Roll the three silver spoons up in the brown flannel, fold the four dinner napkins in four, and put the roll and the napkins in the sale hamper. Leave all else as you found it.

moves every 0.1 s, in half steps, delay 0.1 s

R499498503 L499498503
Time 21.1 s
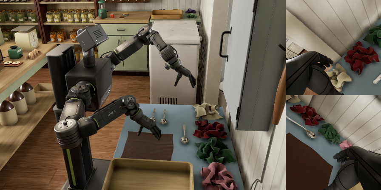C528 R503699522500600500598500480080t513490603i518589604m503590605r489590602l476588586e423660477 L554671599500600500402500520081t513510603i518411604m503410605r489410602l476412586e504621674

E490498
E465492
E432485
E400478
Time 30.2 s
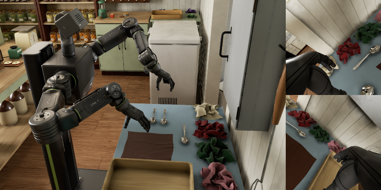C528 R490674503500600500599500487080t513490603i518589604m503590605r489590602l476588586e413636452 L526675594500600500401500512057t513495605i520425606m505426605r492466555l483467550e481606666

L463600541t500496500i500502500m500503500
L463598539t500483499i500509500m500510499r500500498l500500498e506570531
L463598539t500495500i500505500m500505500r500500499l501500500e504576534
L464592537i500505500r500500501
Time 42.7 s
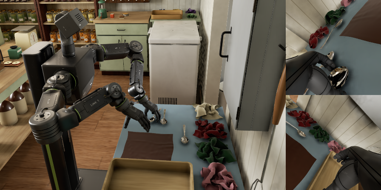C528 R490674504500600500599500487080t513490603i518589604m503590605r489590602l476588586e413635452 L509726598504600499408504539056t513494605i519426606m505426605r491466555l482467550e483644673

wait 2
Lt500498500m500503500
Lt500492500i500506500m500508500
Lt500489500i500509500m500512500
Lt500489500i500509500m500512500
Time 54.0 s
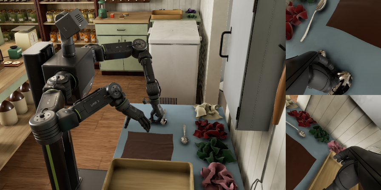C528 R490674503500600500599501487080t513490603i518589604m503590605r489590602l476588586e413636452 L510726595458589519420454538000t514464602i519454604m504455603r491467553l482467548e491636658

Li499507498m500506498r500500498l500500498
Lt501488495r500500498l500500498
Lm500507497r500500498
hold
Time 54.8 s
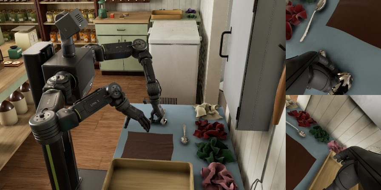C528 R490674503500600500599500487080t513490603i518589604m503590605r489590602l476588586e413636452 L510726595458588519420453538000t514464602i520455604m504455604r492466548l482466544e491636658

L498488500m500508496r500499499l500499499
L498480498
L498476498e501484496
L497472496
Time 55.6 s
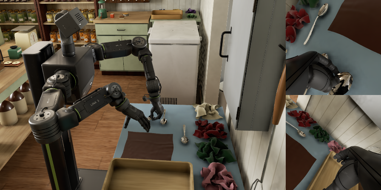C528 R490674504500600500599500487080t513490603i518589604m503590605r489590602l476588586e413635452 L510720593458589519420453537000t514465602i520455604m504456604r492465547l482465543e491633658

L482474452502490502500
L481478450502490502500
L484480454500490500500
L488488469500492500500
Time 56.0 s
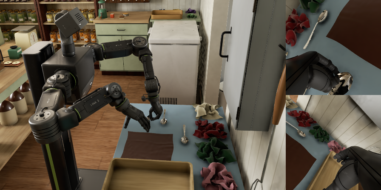C528 R490674503500600500599500487080t513490603i518589604m503590605r489590602l476588586e413635452 L508716586456588518418453533000t514465602i520455604m504456604r492464547l482465543e492631653

hold
L495496495
hold
hold
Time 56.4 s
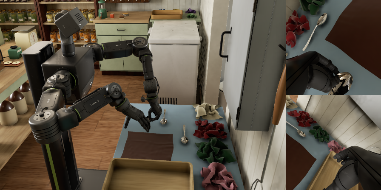C528 R490674503500600500599500487080t513490603i518589604m503590605r489590602l476588586e413635452 L507715583456588517417453531000t514465602i520455604m504456604r492464547l482465543e493631650

L494498485500498500500e503494479
L489500465500496500500
L484500442500494500500
L482500424500492502500
L478500410500490502500t501486494i497509496
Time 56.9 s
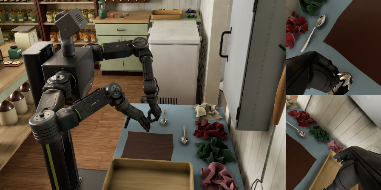C528 R490674503500600500599500487080t513490603i518589604m503590605r489590602l476588586e413636452 L506716579456588516417453530000t514465602i520455604m504456604r492464547l482465543e494631646

L475500400500490502500
L472502395500488502500e501514403
L472502393500488502500
L472504391498488502500
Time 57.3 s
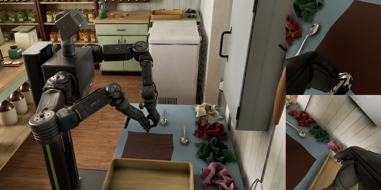C528 R490674503500600500599500487080t513490603i518589604m503590605r489590602l476588586e413636452 L502716565454587514416451525000t513465602i518455604m504456604r492464547l482465543e495633633

L474504392498488500500
L475504398498488500500e484542409
L478504406500490500500e480550424
L479504418500492502500e479560432
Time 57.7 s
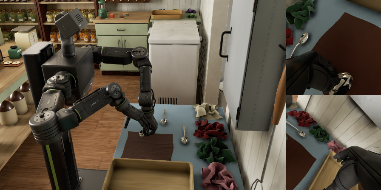C528 R490674503500600500599500487080t513490603i518589604m503590605r489590602l476588586e413636452 L499717548452587511415451520000t513465602i518455604m504456604r492464547l482465543e494637618

L483504430500492502500e477560445
L484508442e477556451
L487510449e476554457
L488514457498496500500e477552461
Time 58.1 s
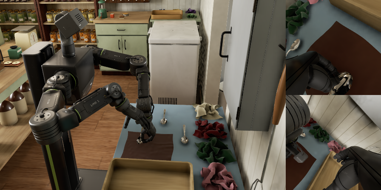C528 R490674503500600500599500487080t513490603i518589604m503590605r489590602l476588586e413635452 L496717536451586510415450516000t513465602i518455604m504456604r492464547l482465543e490645608

L489518461
L489522465498496500500
L490526467
L492524471500498502500
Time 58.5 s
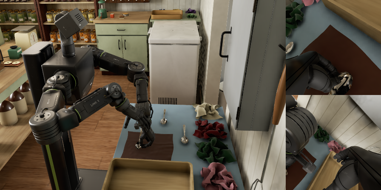C528 R490674503500600500599500487080t513490603i518589604m503590605r489590602l476588586e413635452 L495720529450586509415449515000t513465602i518455604m504456604r492464547l482465543e487652603

L493524475e475526465
L493520481e477530475
L494516487
L497510494
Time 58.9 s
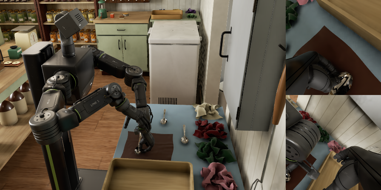C528 R490674503500600500599500487080t513490603i518589604m503590605r489590602l476588586e413636452 L494724524449586509416448514000t513465602i518455604m504456604r492464547l482465543e483656598

hold
hold
hold
hold
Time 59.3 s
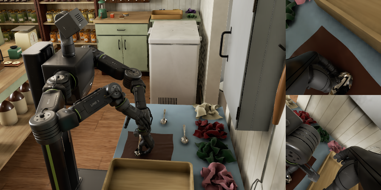C528 R490674503500600500599500487080t513490603i518589604m503590605r489590602l476588586e413635452 L494725523449586508415448514000t513465602i518455604m504456604r492464547l482465543e482658597

Lt500493497i500504498m500503498
Lt499500500i500501500m500501500
Lt500501500i500499500m500499500
L500498502t500501500i500498500m500499500
Lt500501500i500497500m500498500
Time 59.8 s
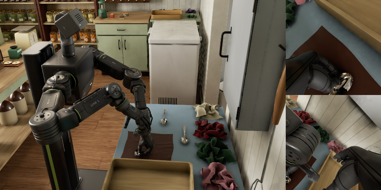C528 R490674503500600500599500487080t513490603i518589604m503590605r489590602l476588586e413635452 L493725523449586508415448514000t513467603i518454605m504455604r492464547l482465543e482658597

Lt500502500m500497500
hold
Lt500503500i500498500m500496500r500501502l500500501
L498496502t500507501i501494501m500493501r500502505l501502505
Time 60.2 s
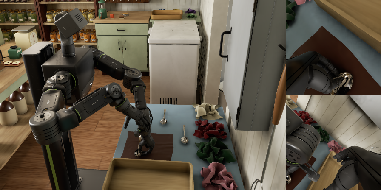C528 R490674503500600500599500487080t513490603i518589604m503590605r489590602l476588586e413635452 L494725523449586508415448514004t513468603i519452605m504452604r492464547l482465543e482658596

Lt500507501i501494501m501493501r500501504l500501504
Lr500502504l501502503
L500498502t500503501i501496500m501496501r500500504l501501502
L500496502500498498500t500503501i501495500m501495501l501501502
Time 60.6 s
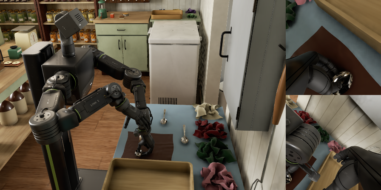C528 R490674503500600500599500487080t513490603i518589604m503590605r489590602l476588586e413635452 L494725523449586508415448514016t513475604i519447605m505446605r492466551l482467547e482658596

L500490502499498496500i501494500m501495501r500499503
L501482504497498492500t500503500i501493501m500493501r500500502l500500501
L501472504496498488500l500500501
L501462506496498484500t500503500i500498500m500498500
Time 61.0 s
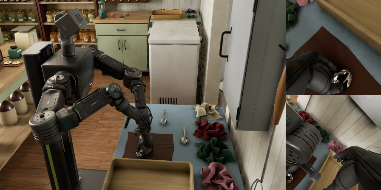C528 R490674503500600500599500487080t513490603i518589604m503590605r489590602l476588586e413635452 L494724523450587508414450513024t513478605i520441605m506442605r492466555l482468549e483657597

L501456508498498482500i499501500m500501500l500500501
L501458508498500482500t500502500i499500500m500500499
L501462506498500484500t500502500
L501472504498500488500m500499500
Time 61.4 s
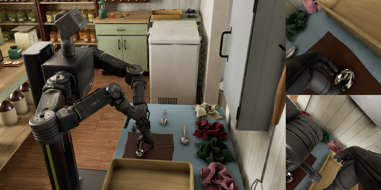C528 R490674503500600500599500487080t513490603i518589604m503590605r489590602l476588586e413635452 L495718524458591506410458513028t513481605i520440606m506440605r492466556l482468550e485653600

hold
hold
hold
hold
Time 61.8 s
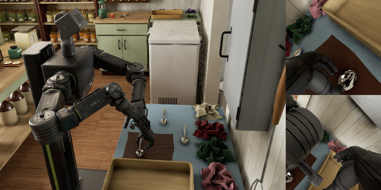C528 R490674503500600500599500487080t513490603i518589604m503590605r489590602l476588586e413635452 L495715524463593505408462513030t512482605i520439606m506439605r492466556l482468550e486651600

L504494516500500498500t500501500i500499500m500499500
L512490531499500496500t500502500i500498500m500498500
L521486550499498492500t500503500i500497500
L528486563499498490500t500502500i500498500
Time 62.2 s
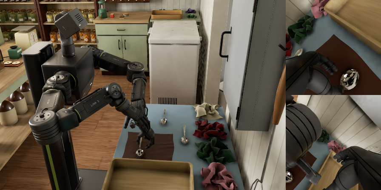C528 R490674503500600500599500487080t513490603i518589604m503590605r489590602l476588586e413635452 L496715526464593505408463513033t512483605i520438606m506438605r492466556l482468550e487651602

L532484574499498490500t500503500i500497500m500497500e527482571
L537484582499500490500i500498500m500498500e528466579
L540484590498500488500t500503500i500497500m500497500e528444577
L543484595498500488500i500499500e524434579
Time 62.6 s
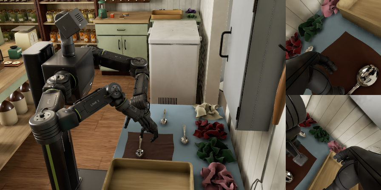C528 R490674503500600500599500487080t513490603i518589604m503590605r489590602l476588586e413635452 L502712537469595504406469513038t512486605i520435606m506435605r492466556l482468550e491648612

L543484597498498488500t500503500i500497500m500497500e520436578
Re502502500 L541486598498498488500i500498500
L538490594498498488500t500503500i500497500m500497500
L538492588498498488500e504468574
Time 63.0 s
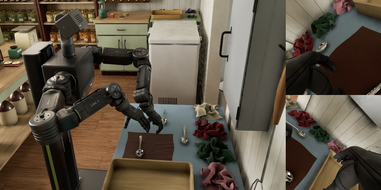C528 R490674503500600500599501487080t513490603i518589604m503590605r489590602l476588586e413636452 L508711551476597503404475513044t512489605i520432606m506432606r492466556l482468550e495639624

L535498586499500490500t501502500i500498500m500498500
L533502584499500490500t501502500i500498500
L533508584501498490500
L533512586500498488500t500502500m500499500
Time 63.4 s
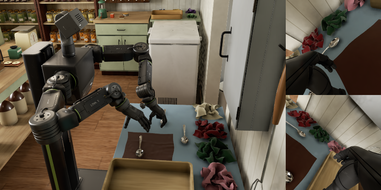C528 R490674503500600500599500487080t513490603i518589604m503590605r489590602l476588586e413636452 L514710564481598502403481513048t513491605i520430606m506430605r492466556l482468550e495635636

L533516586500498488500i500499500e491502570
L533520586499498490500m500498500e489502568
L533524582499498490500e488504564
L531524581499498490500t500501500i500499500e488506560
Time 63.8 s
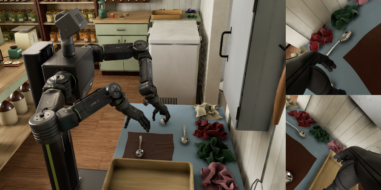C528 R490674503500600500599500487080t513490603i518589604m503590605r489590602l476588586e413635452 L520713577487599501402487511051t513493605i520429606m506429605r492466556l482468550e494635647

L528524573499500490500
L523522566499500492500t500501500i500498500m500499500
L517520554499500494500t500501500i500499500
L513516541
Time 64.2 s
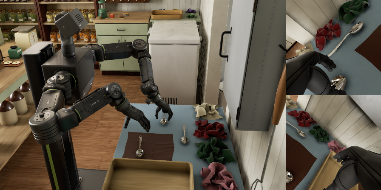C528 R490674503500600500599500487080t513490603i518589604m503590605r489590602l476588586e413636452 L525717588492600500401492511053t513493605i520428606m506428605r492466556l482468550e492636656

L508510527499500496500
hold
hold
hold
